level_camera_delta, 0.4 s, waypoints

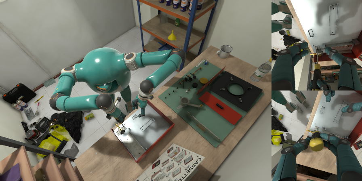R -207 768 319, 3 100 6, 91 0 -41, 23, tips 0 -22 145, 12 17 145, -12 20 146. L -98 830 381, -32 93 -17, 44 -1 -90, 46, tips 0 32 145, 12 -31 147, -12 -31 146. Base. Camera 972, -11 83 54, 99 13 0

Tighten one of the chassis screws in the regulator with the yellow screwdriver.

R500506500500515500485t500527489i500477490m500480492 L500500500500500500499t500500500i500500500m500500500 B500500500
